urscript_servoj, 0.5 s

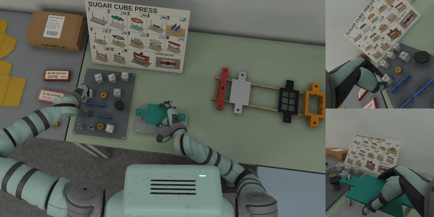R joints 23 15 -50 124 142 89 -122, 400 44 120, 24 57 -79, 97 -18 17, 76, tips 13 -9 104, 18 76 106, 3 83 106. L joints 52 91 -68 121 60 -49 74, 456 343 120, 0 0 -100, -100 8 0, 6, tips 13 -26 104, 13 -53 105, 5 -36 62. Torso joints 263. Base. Camera 83 21 1234, 29 1 -96, 4 -100 0
servoj([0.4055, 0.2674, -0.8756, 2.1692, 2.4723, 1.5584, -2.1376]) # right
rq_move(14) # right
set_thumb([0.013, -0.009, 0.104]) # right
set_index([0.018, 0.076, 0.106]) # right
set_middle([0.003, 0.083, 0.106]) # right
servoj([0.9113, 1.5851, -1.1837, 2.1052, 1.0442, -0.8625, 1.2986]) # left
rq_move(235) # left
set_thumb([0.013, -0.026, 0.104]) # left
set_index([0.013, -0.053, 0.105]) # left
set_middle([0.005, -0.036, 0.062]) # left
set_torso([0.263])
set_base([0.000, 0.000, 0.0000])

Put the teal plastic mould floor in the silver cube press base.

servoj([0.3839, 0.2729, -0.8840, 2.1428, 2.4764, 1.5030, -2.1060]) # right
rq_move(63) # right
set_thumb([0.014, 0.025, 0.107]) # right
set_index([0.018, 0.052, 0.103]) # right
set_middle([0.003, 0.067, 0.105]) # right
rq_move(234) # left
set_thumb([0.012, -0.025, 0.104]) # left
set_middle([0.005, -0.036, 0.063]) # left
